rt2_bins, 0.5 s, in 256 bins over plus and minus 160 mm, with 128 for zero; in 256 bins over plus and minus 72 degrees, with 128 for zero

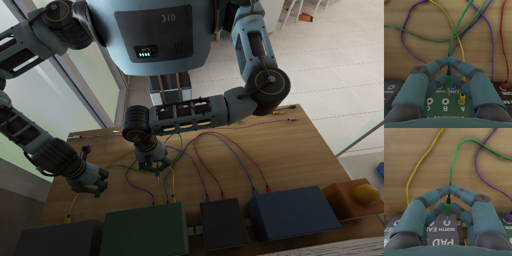R 385 -277 84, 0 -1 -100, 0 100 -1, 0, tips 19 -1 130, 19 8 130, -19 12 130, -19 -11 130. L 360 -65 133, 0 -1 -100, 0 100 -1, 0, tips 19 5 131, 19 -4 132, -19 -10 130, -19 13 130. Base. Camera 624 40 674, -59 5 -81, 13 99 -4

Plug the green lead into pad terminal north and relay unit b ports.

0 128 126 127 128 128 128 255 128 128 128 128 128 128 128 128 128 128 128 128 128 126 128 128 128 128 254 128 128 128 128 128 128 128 128 128 128 128 128 128 128 128
